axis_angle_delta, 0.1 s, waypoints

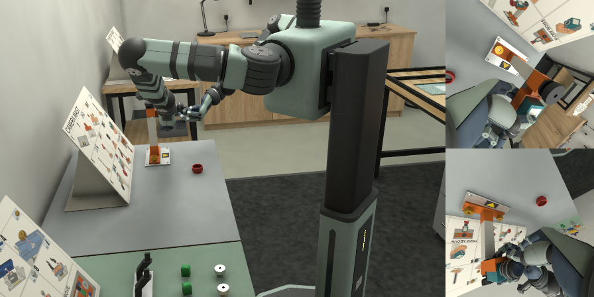R 531 23 171, 70 71 3, -53 55 -65, 0, tips 22 34 105, 15 46 101, 5 46 105, -8 35 49. L 569 57 185, 65 -76 2, -3 -1 100, 33, tips 13 -13 104, 20 -59 105, 4 -58 105, -8 -37 47. Base. Camera -513 1085 710, 57 -71 -42, -79 -62 -3

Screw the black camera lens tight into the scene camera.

right position: 0.0 0.0 0.1; rotation: 0.33 -0.86 -0.38 0.8; gripper: 3.6; thumb: -0.5 -2.1 0.1; index: -0.1 2.1 0.2; middle: 0.1 1.7 0.1; ring: 0.0 -0.2 0.6
left position: -0.1 0.0 0.0; rotation: 0.84 0.35 -0.40 0.6; gripper: 1.9; thumb: 0.2 -3.7 -1.3; index: -0.2 1.9 -0.6; middle: 0.0 1.5 -0.6; ring: 0.0 0.0 0.0
base: 0.0 0.0 0.0
